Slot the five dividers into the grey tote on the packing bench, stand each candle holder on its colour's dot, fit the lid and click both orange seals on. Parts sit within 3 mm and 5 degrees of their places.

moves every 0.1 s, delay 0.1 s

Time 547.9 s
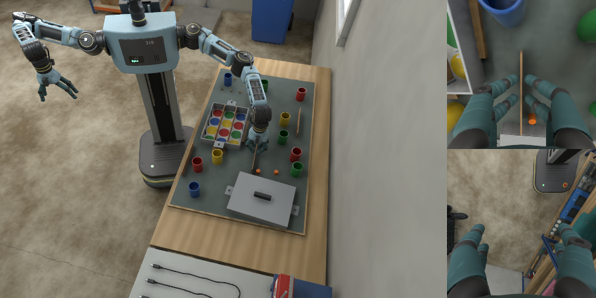C553 R323726494500600500599500513112t519434631i519566631m481566631r481434631e283682559 L539771457500600500598500478006t519511631i519490631m481488631r481513631e522713532

Lt500495500i500506500m500505500r500496500
Lt500495500m500505500r500496500
Lt500500499i500501499m500505500r500496500
Lt500500499m500501500r500495500
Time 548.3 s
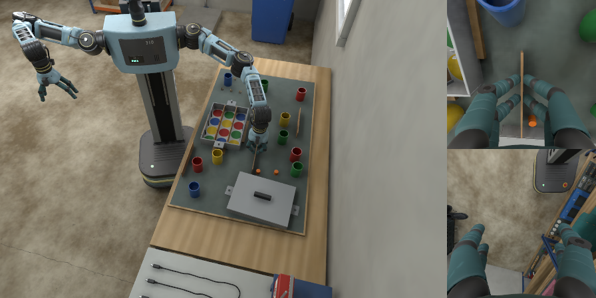C553 R323726494500600500599500513112t519434631i519566631m481566631r481434631e283682559 L539771457500600500598500478000t519508632i519492632m481492631r481509631e522713532

Lt500495498i500508497m500505498r500496498
Lt500489496i500515493m500511494r500490494
L500498501t500486494i500521490m500519490r500483491
L499489502t500486493i500522488m500519489r500482490
